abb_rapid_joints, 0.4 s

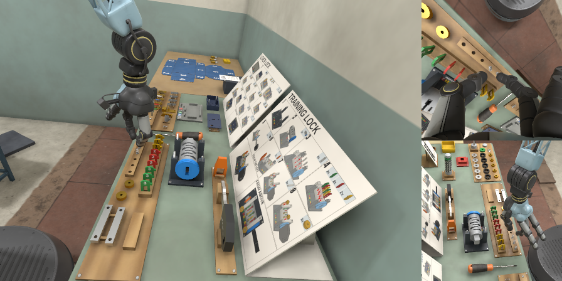R joints 14 35 26 122 -24 29 -91, 588 89 74, -3 5 -100, -51 86 6, 19, tips 0 -22 176, 30 125 157, 0 20 178, -30 124 157. Torso joints 518. Camera 637 -550 487, 24 80 -54, 97 -21 12
MoveAbsJ [13.5,35.4,25.6,122.1,-24.2,28.6,-91.0], vmax, fine, tool0;
g_MoveTo 18.7;
Set_thumb [0.0,-21.6,176.2];
Set_index [30.3,124.7,157.0];
Set_middle [0.0,20.4,178.5];
Set_ring [-30.3,124.5,156.7];
Set_torso [518.0];

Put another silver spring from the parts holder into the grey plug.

MoveAbsJ [12.5,37.3,24.3,122.1,-25.8,26.8,-90.6], vmax, fine, tool0;
g_MoveTo 18.9;
Set_thumb [0.0,-21.2,176.1];
Set_index [30.3,124.7,157.3];
Set_middle [0.0,20.5,178.4];
Set_ring [-30.3,125.4,156.4];
